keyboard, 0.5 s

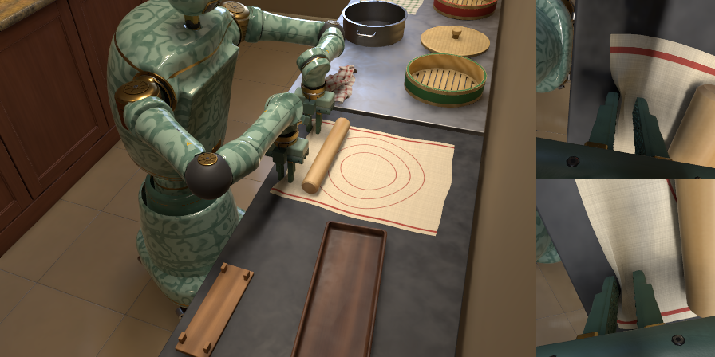R 6 852 966, 0 100 -1, 91 -1 -41, 17. L 93 852 1175, 2 100 -1, 92 -2 -40, 17. Base. Camera 865, -3 66 75, 100 5 0

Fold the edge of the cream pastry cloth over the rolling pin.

R> d9 r3 s4 x9 L> d10 r2 s5 x9
